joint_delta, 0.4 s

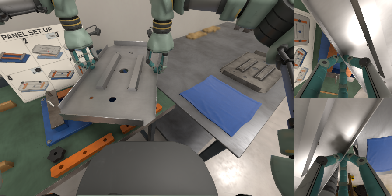R joints 116 16 -99 83 -102 111 -55, 514 -47 1017, 0 0 -100, -10 -99 0, 0, tips 0 -9 146, 5 4 146, -5 4 146. L joints 120 38 -109 83 -105 114 -91, 542 255 1017, -1 0 -100, -9 -100 0, 0, tips 0 9 146, 5 -4 146, -5 -4 145. Torso joints 261. Base. Head 0 48. Camera 108 1 1294, 66 0 -75, 0 -100 0

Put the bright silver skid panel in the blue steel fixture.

R488429563560499495831534t500525483i469481471m530482472 L499492450379503495195532t500475482i471518472m528517474 B500500500
